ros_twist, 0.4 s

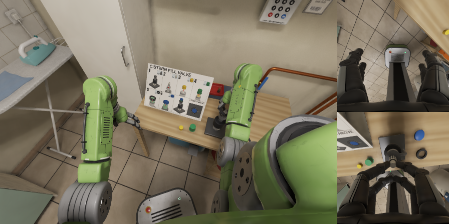R 420 -434 221, 0 0 -100, -66 -75 0, 9, tips 19 -12 146, 18 13 147, -18 6 143, -18 -6 143. L 451 89 266, 0 0 -100, 0 -100 0, 126, tips 18 74 147, 18 -74 147, -18 -74 147, -18 74 147. Base. Camera 101 -22 838, 54 -16 -82, -29 -96 0

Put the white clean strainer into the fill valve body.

right_twist: {linear: {x: 0.000, y: 0.000, z: -0.054}, angular: {x: 0.00, y: 0.00, z: 0.00}}
right_gripper: {position: 0.000}
right_thumb: {thumb_x: 0.000, thumb_y: 0.000, thumb_z: 0.000}
right_index: {index_x: 0.000, index_y: 0.000, index_z: 0.000}
right_middle: {middle_x: 0.000, middle_y: 0.000, middle_z: 0.000}
right_ring: {ring_x: 0.000, ring_y: 0.000, ring_z: 0.000}
left_twist: {linear: {x: 0.001, y: 0.000, z: 0.000}, angular: {x: 0.00, y: 0.00, z: 0.00}}
left_gripper: {position: 0.126}
left_thumb: {thumb_x: 0.000, thumb_y: 0.000, thumb_z: 0.000}
left_index: {index_x: 0.000, index_y: 0.000, index_z: 0.000}
left_middle: {middle_x: 0.000, middle_y: 0.000, middle_z: 0.000}
left_ring: {ring_x: 0.000, ring_y: 0.000, ring_z: 0.000}
cmd_vel: {linear: {x: 0.000, y: 0.000}, angular: {z: 0.000}}
